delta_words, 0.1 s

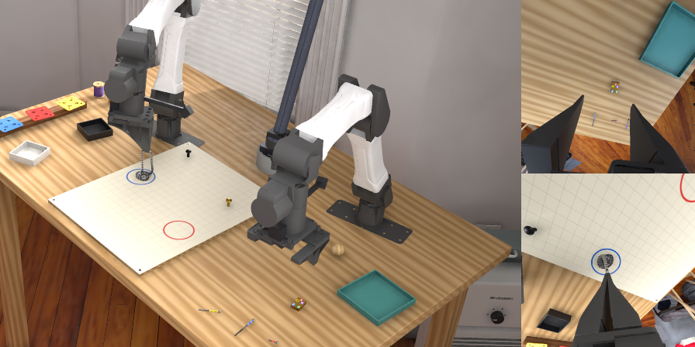R -182 1048 1682, -5 99 -11, -6 -11 -99, 1. L 162 1021 1291, 3 100 0, 79 -2 -61, 75. Camera 1131, 5 55 84, 100 -8 0

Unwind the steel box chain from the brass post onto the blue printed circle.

R left 8 down 14 near 12 tipaway 3 cw 1 tipright 1 close 1 L right 0
